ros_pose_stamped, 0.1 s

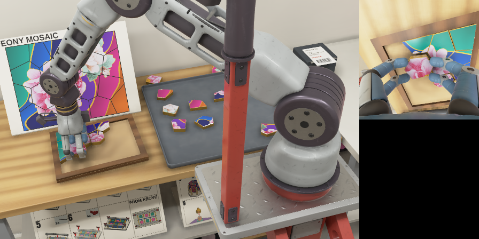R 599 494 35, 0 -1 -100, 99 -14 0, 39, tips 18 -28 131, 18 27 131, -18 27 131, -18 -28 131. Base. Camera -400 414 903, 76 -17 -63, -25 -97 -4
pose: {position: {x: 0.5990, y: 0.4937, z: 0.0352}, orientation: {x: 0.756, y: 0.655, z: -0.002, w: 0.004}}
gripper: {position: 0.0391}
thumb: {thumb_x: 0.0183, thumb_y: -0.0276, thumb_z: 0.1309}
index: {index_x: 0.0184, index_y: 0.0274, index_z: 0.1309}
middle: {middle_x: -0.0184, middle_y: 0.0272, middle_z: 0.1308}
ring: {ring_x: -0.0184, ring_y: -0.0275, ring_z: 0.1309}
base: {forward: 0.0000, left: 0.0000, turn_left: 0.000}

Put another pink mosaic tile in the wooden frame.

pose: {position: {x: 0.5989, y: 0.4936, z: 0.0300}, orientation: {x: 0.756, y: 0.655, z: -0.002, w: 0.005}}
gripper: {position: 0.0244}
thumb: {thumb_x: 0.0183, thumb_y: -0.0217, thumb_z: 0.1289}
index: {index_x: 0.0184, index_y: 0.0180, index_z: 0.1274}
middle: {middle_x: -0.0184, middle_y: 0.0188, middle_z: 0.1281}
ring: {ring_x: -0.0184, ring_y: -0.0181, ring_z: 0.1274}
base: {forward: 0.0000, left: -0.0001, turn_left: 0.000}
